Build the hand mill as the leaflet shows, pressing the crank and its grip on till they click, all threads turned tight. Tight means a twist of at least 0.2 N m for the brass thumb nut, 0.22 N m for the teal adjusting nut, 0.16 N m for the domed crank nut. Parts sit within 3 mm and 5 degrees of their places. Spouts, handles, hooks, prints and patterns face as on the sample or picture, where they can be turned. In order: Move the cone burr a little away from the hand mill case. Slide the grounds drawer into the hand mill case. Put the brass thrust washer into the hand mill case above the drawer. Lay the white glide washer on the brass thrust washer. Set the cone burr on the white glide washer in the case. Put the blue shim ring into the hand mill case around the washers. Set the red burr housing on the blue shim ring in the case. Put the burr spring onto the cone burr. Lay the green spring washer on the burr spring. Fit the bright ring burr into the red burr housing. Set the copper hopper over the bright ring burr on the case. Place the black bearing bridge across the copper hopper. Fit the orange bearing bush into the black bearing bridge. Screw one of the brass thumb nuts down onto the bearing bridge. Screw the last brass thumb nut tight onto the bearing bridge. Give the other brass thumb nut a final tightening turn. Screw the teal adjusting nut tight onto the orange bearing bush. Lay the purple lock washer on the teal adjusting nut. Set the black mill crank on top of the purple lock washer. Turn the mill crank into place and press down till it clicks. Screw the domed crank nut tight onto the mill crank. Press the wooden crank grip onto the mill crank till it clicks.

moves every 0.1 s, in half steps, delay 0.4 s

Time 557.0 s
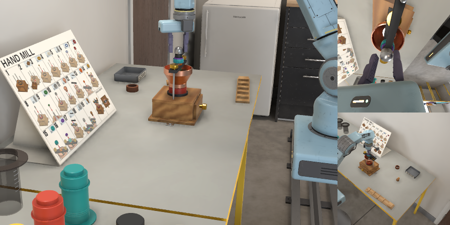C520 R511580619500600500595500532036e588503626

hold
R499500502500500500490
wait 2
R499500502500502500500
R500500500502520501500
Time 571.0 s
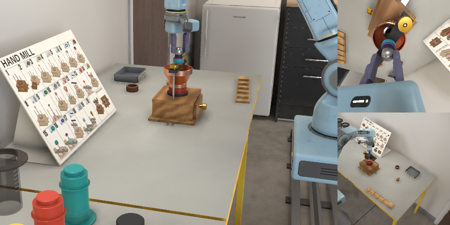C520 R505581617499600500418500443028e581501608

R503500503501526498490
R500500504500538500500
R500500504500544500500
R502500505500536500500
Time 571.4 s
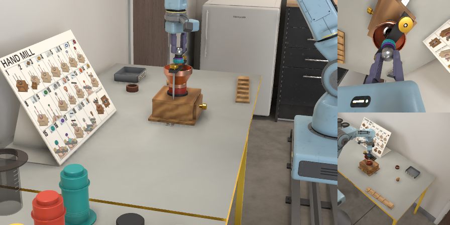C520 R505581617499600500418499443024e581501608

R502500505500520500500
hold
hold
R501500503
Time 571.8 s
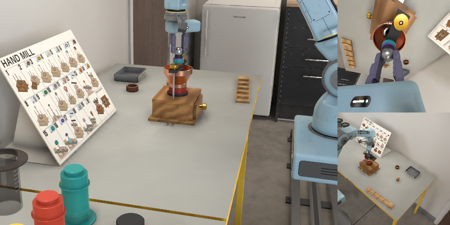C520 R505581617500600500408500462024e581501607

R500500500501506498510
hold
hold
hold
R500498500
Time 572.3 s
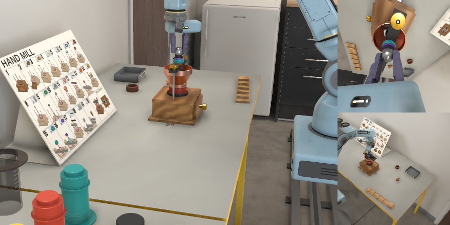C520 R505581617499600500405499468024e581501606

R498488499
R495474502500498500515
R496458518505488502500e512494507
R499448541509476504500
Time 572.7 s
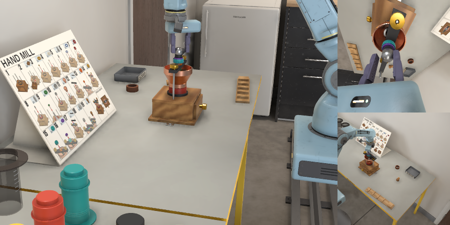C520 R505581617500600500405500470034e580501606

R505462574515466506500
R507488599518458510500
R507518612517454512500
R507540612517454512500
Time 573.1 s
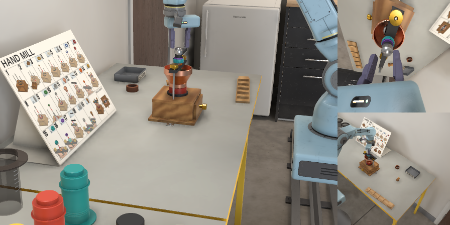C520 R504575619500600502406500467042e581500606

R506556605516454514500
R506564601514454517500
R505568598513454519500
R502574595513454519500
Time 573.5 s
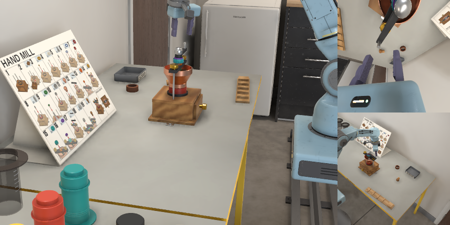C520 R505572638491599512420500440049e586499612

R502576590511454520500
R503578589508454521500
R504580585506456520500e539568626
R503582578504456521500e546586634
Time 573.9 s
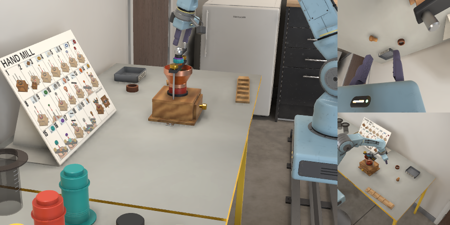C520 R506585660474595516445500416049e588503624

R500574565502462521500e544590618
R497562551502468516500
R496546533500478511500
R496532520499486508500
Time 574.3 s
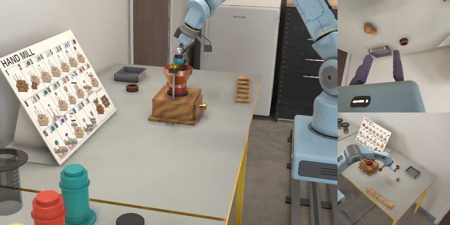C520 R507601679456589511477500403049e593514647

R497514507
hold
hold
R500500500500500500500
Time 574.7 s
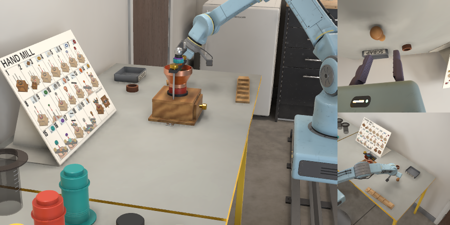C520 R506615691445584499501500400049e600531667

hold
hold
R498510504500498500500
R497522507500496500500
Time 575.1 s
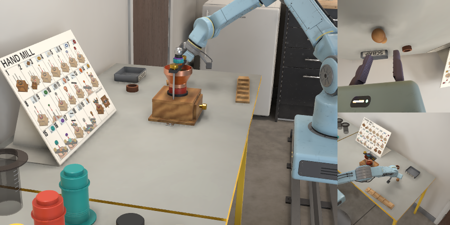C520 R506616692444583498504500400049e601534670

R497534512500496500500
R497540512500496500500
R498540510
R498536504
R499530502
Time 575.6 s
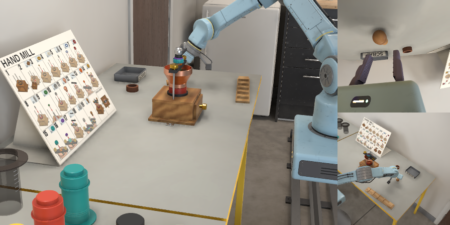C520 R506619693444583497506500400049e601536671

R501522503500500500460
R501512503500500500460
R501504503500500500460
R500500500500500500465
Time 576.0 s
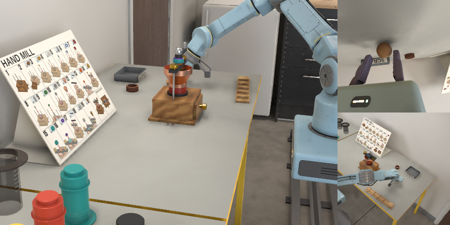C520 R505627695444582496507500400049e600543674

hold
R500500500
R500496500
R500484500501500498500
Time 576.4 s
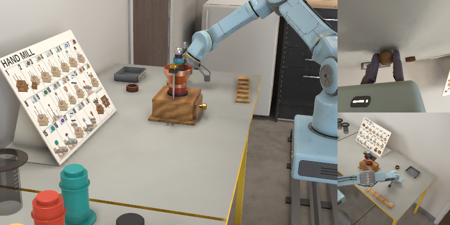C520 R505630696444582496508500400031e599545675

R501468498502498496500
R503450488502490486500
R505434478502482475500
R507416459505476463500
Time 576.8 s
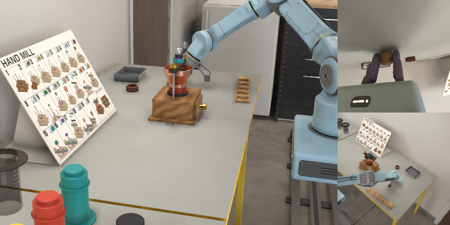C520 R505630696444582496508500400030e599545675

R508406447509472456500
R510402437512468453500
R512406433515468452500
R512406429519468452500
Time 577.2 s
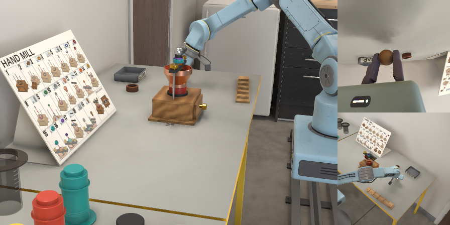C520 R506620693453588493514500401030e597537670

R510408423521468452500
R510412422522468455500
R511416420526468457500e464466417
R511418415527466457500
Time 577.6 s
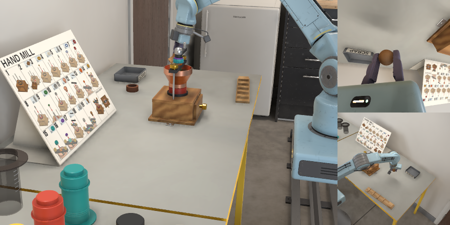C520 R508600681486599495536501407030e587523654

R509422410531468459500
R509430406532468462500
R507444405533468464500
R505468415533472471500
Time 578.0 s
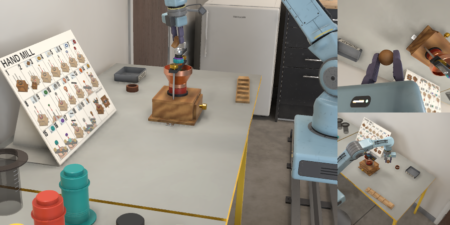C520 R511581664517598513557501418030e578514635

R503492429528478475500
R504506451521484483500
R502512470513490490500
R501508487
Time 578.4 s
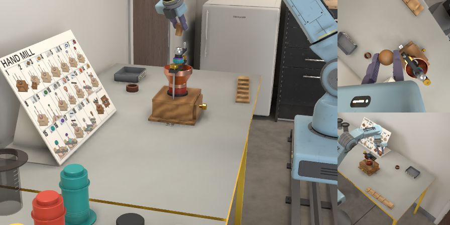C520 R513566645536584541575500433030e574507616

R499504497501498498500
hold
R500500500
hold
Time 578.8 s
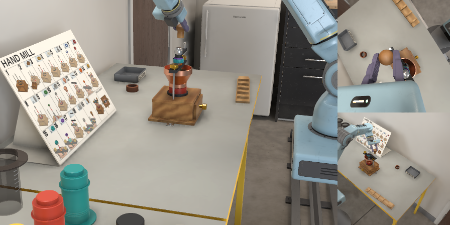C520 R514566633540570559582500443030e571507606

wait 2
R505502509
R512504518
R516506524e512496518
R515508526
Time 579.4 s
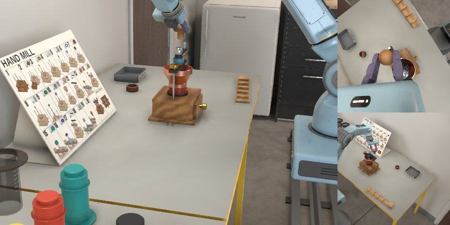C520 R514566633540570559583500444030e571507606

R511512520
R507516510
R501516503
R500516500
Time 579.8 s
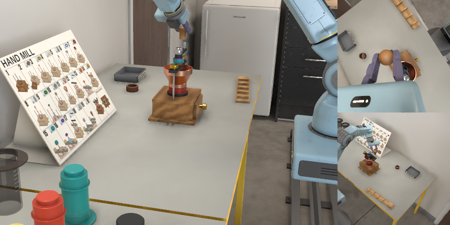C520 R516567636540570559583500444030e572506608

hold
R500506500
hold
hold
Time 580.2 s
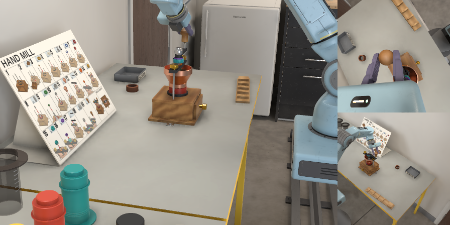C520 R517570639540570559583500444030e573506610

R500508500
R500514500
R500518500
R502518501
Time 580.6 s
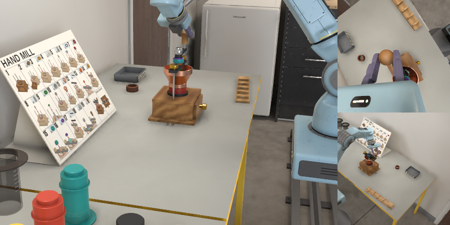C520 R517571639540570559583500444030e573506610

R501516503
R501512503
hold
hold
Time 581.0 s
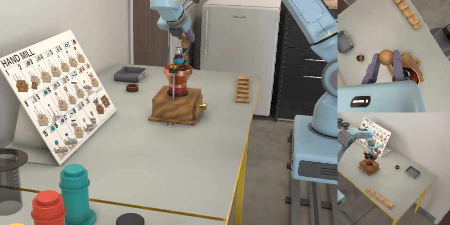C520 R517574639540570559583500444030e572507611

R501504503
R500500500
R500496500
R498494499
hold
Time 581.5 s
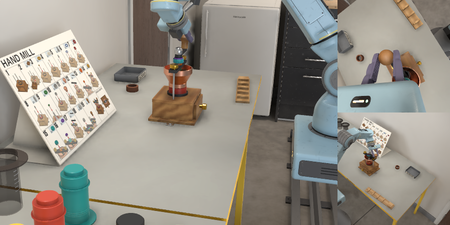C520 R517575639540570560583501444030e571507611

hold
hold
R500498500
R500500500502500501511
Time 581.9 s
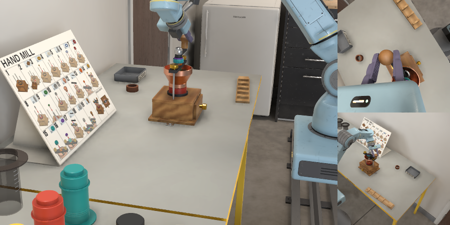C520 R517575639540570559583499444030e571508611

hold
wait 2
R498500499
R497492492
R494482484
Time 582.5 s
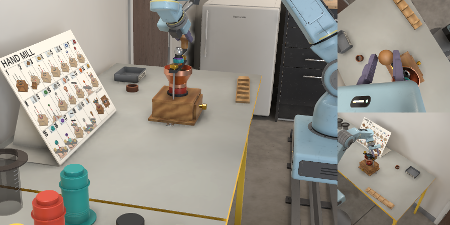C520 R517575639540570559583500444041e571508611

R487466475
R483450469
R481438468
R480432471
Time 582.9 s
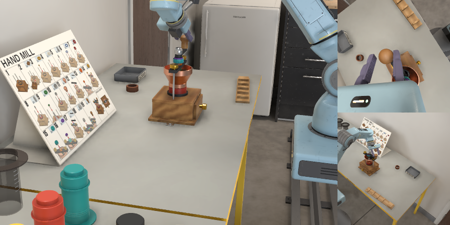C520 R517574638540570560583500444041e571507610

R482432477
R485434478e497498481
R491450485
R492468492
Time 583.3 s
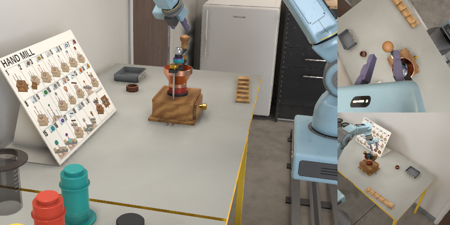C520 R513562631540570560583500444041e571506605

R495484496
hold
hold
hold
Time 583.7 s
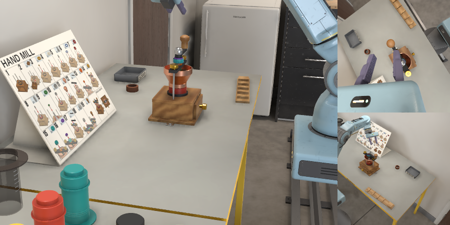C520 R511550627540570559583500444041e571506600

hold
hold
hold
hold
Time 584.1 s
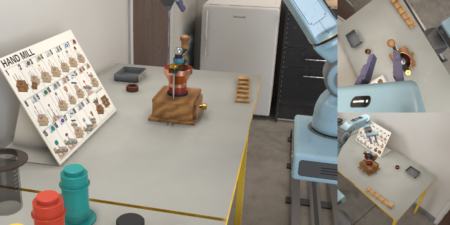C520 R510549627540570560583500444041e570506599

hold
hold
hold
hold
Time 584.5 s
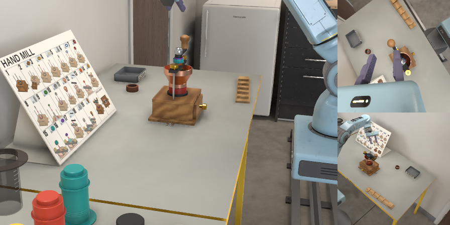C520 R510549627540570559583500444041e570506599

hold
hold
hold
hold
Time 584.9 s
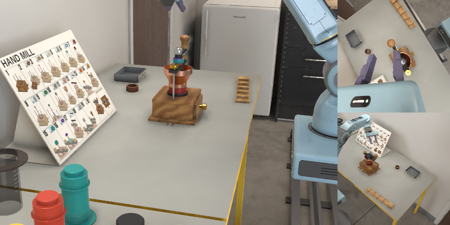C520 R510549627540570559583500444041e570506599

done
